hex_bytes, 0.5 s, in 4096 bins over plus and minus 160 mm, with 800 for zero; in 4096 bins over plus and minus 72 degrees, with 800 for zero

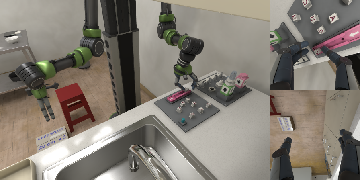R -459 522 535, -4 100 -6, 58 -2 -82, 126, tips 0 -75 146, 12 74 147, -12 74 147. L 270 519 669, 37 93 -7, -91 38 15, 35, tips 0 27 145, 12 -26 147, -12 -25 146. Base. Camera 589, -3 62 78, 100 4 0

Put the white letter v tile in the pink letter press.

800800800800800800000800800800800800800800800800BA17DB8617FEA1DD30B8C800800800800800800800800800800800800
